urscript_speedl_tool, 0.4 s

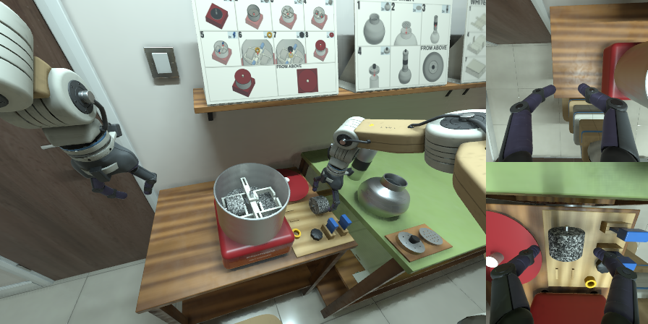R 325 526 429, 0 100 0, 24 0 -97, 88, tips 0 -53 146, 0 52 147. L -254 290 255, -8 97 23, 96 2 27, 35, tips 0 26 146, 0 -26 147. Base. Head -14 38. Camera 616, 0 62 79, 100 0 0

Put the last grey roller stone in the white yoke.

speedl(in_tool([-0.003, -0.003, 0.061, 0.01, 0.02, -0.02]), a=5) # right
rq_move(77) # right
set_thumb([0.000, 0.000, 0.000]) # right
set_index([0.000, 0.000, 0.000]) # right
speedl(in_tool([0.000, 0.000, 0.000, 0.00, 0.00, 0.00]), a=5) # left
rq_move(182) # left
set_thumb([0.000, 0.000, 0.000]) # left
set_index([0.000, 0.000, 0.000]) # left
set_base([0.000, 0.000, 0.000])
set_head([0.00, 0.00])
